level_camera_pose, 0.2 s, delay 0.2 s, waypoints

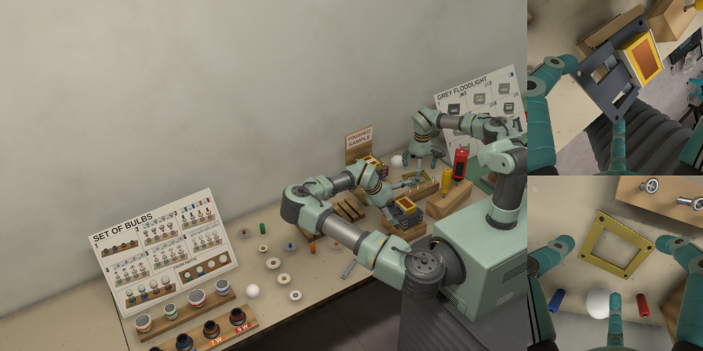R 467 1288 1527, 0 100 0, -98 0 -22, 101, tips 0 -58 147, 50 29 147, -50 29 147. L 298 1201 1234, 45 87 22, 77 -50 39, 136, tips 0 112 126, 53 -23 148, -54 -24 148. Base. Camera 1344, -7 63 77, 99 12 0
R617822632500600500402500478101t500500500i500500500m500500500 L574800559545587522577450539136t500500500i500500500m500500500 B500500500

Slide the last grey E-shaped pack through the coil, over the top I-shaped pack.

L574804558545587522578450539122i480503499m520504499
